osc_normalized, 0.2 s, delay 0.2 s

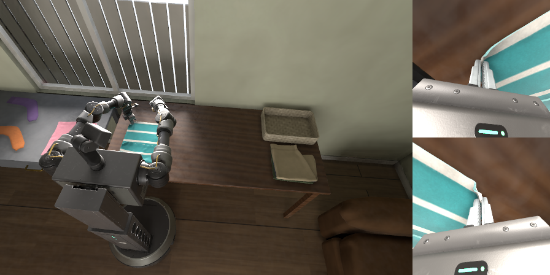R 658 -128 15, 1 0 -100, 72 -70 1, 4. L 660 144 15, 1 0 -100, -69 -72 -1, 5. Base. Camera -369 -508 1408, 57 3 -82, 10 -99 4

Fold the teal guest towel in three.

[-0.011, -0.005, 0.032, 0.002, 0.004, 0.006, 1.00, -0.005, -0.001, 0.037, -0.007, 0.000, -0.020, 0.89, 0.000, 0.000, 0.000]
